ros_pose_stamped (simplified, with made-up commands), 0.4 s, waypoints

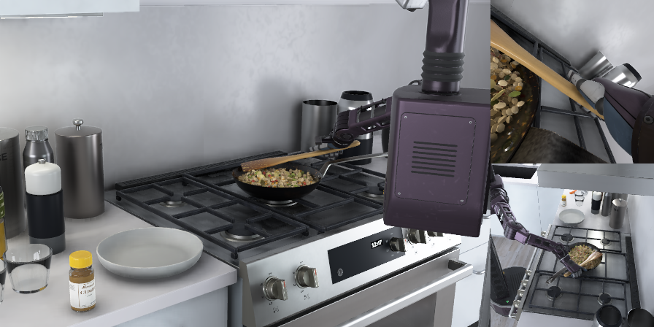R 384 -710 74, 10 -22 -97, 48 -84 24, 0, tips 55 80 67, 19 41 60, 4 42 58, -10 39 56, -24 40 55. Camera -8 1107 580, 32 -91 -26, -94 -34 2
pose: {position: {x: 0.3836, y: -0.7104, z: 0.0743}, orientation: {x: 0.960, y: 0.253, z: 0.018, w: 0.121}}
gripper: {position: 0.0000}
thumb: {thumb_x: 0.0546, thumb_y: 0.0804, thumb_z: 0.0669}
index: {index_x: 0.0187, index_y: 0.0409, index_z: 0.0602}
middle: {middle_x: 0.0040, middle_y: 0.0417, middle_z: 0.0579}
ring: {ring_x: -0.0102, ring_y: 0.0394, ring_z: 0.0556}
little: {little_x: -0.0244, little_y: 0.0403, little_z: 0.0549}

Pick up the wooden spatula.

pose: {position: {x: 0.3420, y: -0.7005, z: 0.1281}, orientation: {x: 0.950, y: 0.262, z: -0.034, w: 0.165}}
thumb: {thumb_x: 0.0526, thumb_y: 0.0818, thumb_z: 0.0659}
index: {index_x: 0.0187, index_y: 0.0409, index_z: 0.0574}
middle: {middle_x: 0.0039, middle_y: 0.0413, middle_z: 0.0542}
ring: {ring_x: -0.0102, ring_y: 0.0393, ring_z: 0.0525}
little: {little_x: -0.0244, little_y: 0.0403, little_z: 0.0534}
